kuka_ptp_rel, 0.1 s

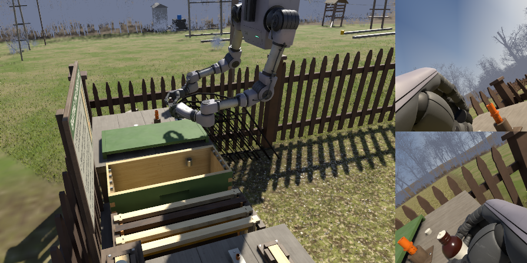R joints -9 24 84 102 -22 -6, 478 -297 68, 47 80 -38, 86 -51 -2, 26, tips 15 24 124, 22 65 126, 5 65 125, -12 43 56, -28 41 51. L joints 4 -6 81 88 -49 -91, 523 -5 117, 47 -64 -60, -45 41 -79, 14, tips 15 -32 124, 22 -61 125, 5 -61 125, -12 -43 56, -28 -40 51. Torso joints 606. Base. Camera 854 1430 783, -27 -84 -47, -95 31 -1

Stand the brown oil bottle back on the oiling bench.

R: PTP_REL {A1 0.54, A2 -0.07, A3 -1.47, A4 2.01, A5 -0.51, A6 -2.82}
R: GRIP(11.0)
L: GRIP(0.0)
